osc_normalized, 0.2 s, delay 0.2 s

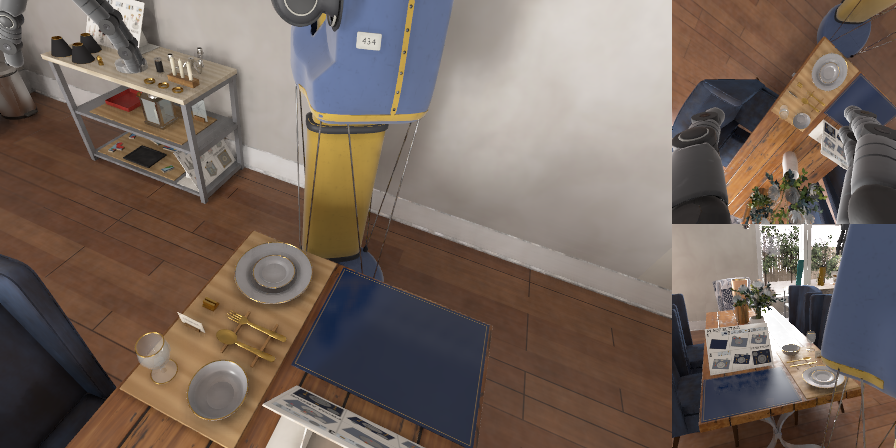R 465 -654 1481, 0 0 -100, 1 100 0, 152, tips 0 -92 177, 15 90 178, -15 90 178. Camera 1159 -369 1758, -68 20 -70, 18 98 10

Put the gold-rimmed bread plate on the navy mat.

[-0.032, -0.037, -0.074, 0.014, -0.005, -0.050, -1.00, 0.000, 0.000, 0.000, 0.000, 0.000, 0.000, 0.000, 0.000, 0.000]
